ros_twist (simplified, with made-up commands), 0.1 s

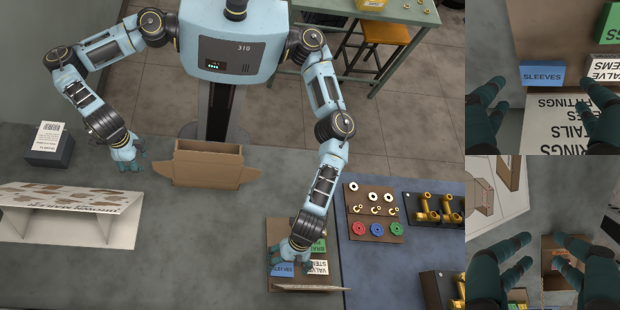R 432 -251 184, -2 18 -98, -100 0 2, 26, tips 18 -21 131, 19 21 131, -19 21 131, -19 -21 131. L 683 224 81, 29 0 -96, 0 100 0, 91, tips 19 54 131, 19 -54 131, -19 -54 131, -19 53 131. Base. Camera 832 -50 1062, -45 9 -89, -4 99 12

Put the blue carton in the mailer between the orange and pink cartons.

right_twist: {linear: {x: 0.000, y: 0.000, z: 0.000}, angular: {x: 0.00, y: 0.00, z: 0.00}}
right_gripper: {position: 0.026}
right_thumb: {thumb_x: 0.000, thumb_y: 0.000, thumb_z: 0.000}
right_index: {index_x: 0.000, index_y: 0.000, index_z: 0.000}
right_middle: {middle_x: 0.000, middle_y: 0.000, middle_z: 0.000}
right_ring: {ring_x: 0.000, ring_y: 0.000, ring_z: 0.000}
left_twist: {linear: {x: 0.028, y: 0.004, z: -0.088}, angular: {x: 0.00, y: 0.00, z: 0.00}}
left_gripper: {position: 0.091}
left_thumb: {thumb_x: 0.000, thumb_y: 0.000, thumb_z: 0.000}
left_index: {index_x: 0.000, index_y: 0.000, index_z: 0.000}
left_middle: {middle_x: 0.000, middle_y: 0.000, middle_z: 0.000}
left_ring: {ring_x: 0.000, ring_y: 0.000, ring_z: 0.000}
cmd_vel: {linear: {x: 0.000, y: 0.000}, angular: {z: 0.00}}
